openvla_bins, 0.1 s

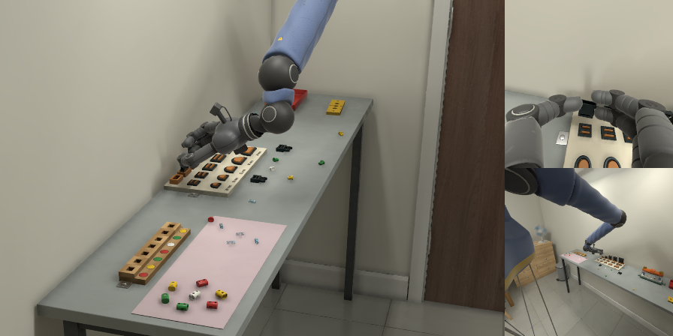R -162 -37 1888, -83 29 48, 28 -53 80, 16, tips 0 -22 160, 15 12 158, -15 20 161. Base. Camera 722, 1 -94 -35

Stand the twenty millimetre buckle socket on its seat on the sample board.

121 131 133 132 127 128 1 128 128 128 128 128 128 128 128 128 128 128 128
